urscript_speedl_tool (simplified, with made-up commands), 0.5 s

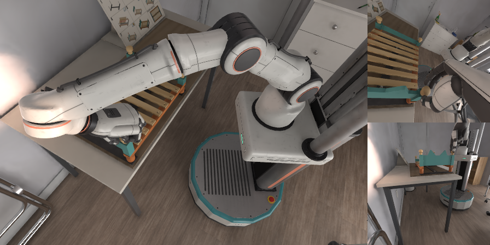R -150 630 338, -1 100 -1, 81 1 59, 34, tips 21 39 176, 34 94 178, 9 94 178, -14 58 90, -31 57 80. Base. Camera 1617, 7 84 54, 100 -8 0

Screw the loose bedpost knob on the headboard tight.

speedl(in_tool([0.004, -0.001, -0.001, 0.00, -0.01, -1.11]), a=5)
rq_move(202)
set_thumb([0.001, 0.007, 0.000])
set_index([0.000, -0.007, 0.000])
set_middle([0.000, -0.007, 0.000])
set_ring([0.000, -0.002, 0.008])
set_little([0.000, -0.001, 0.006])
set_base([0.000, 0.000, 0.000])
